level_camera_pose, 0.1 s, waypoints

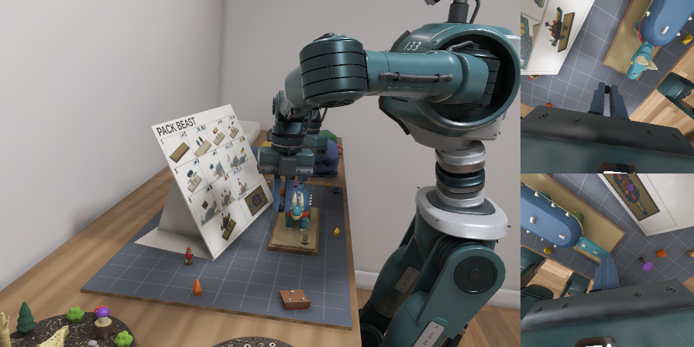R 137 350 1217, 0 100 0, -63 0 78, 0. L 67 339 950, -1 100 0, 100 1 9, 11. Base. Camera 461, 2 28 96, 100 -7 0
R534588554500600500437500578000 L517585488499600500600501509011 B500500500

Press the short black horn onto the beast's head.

L522583492500600501600500497000 B500499500
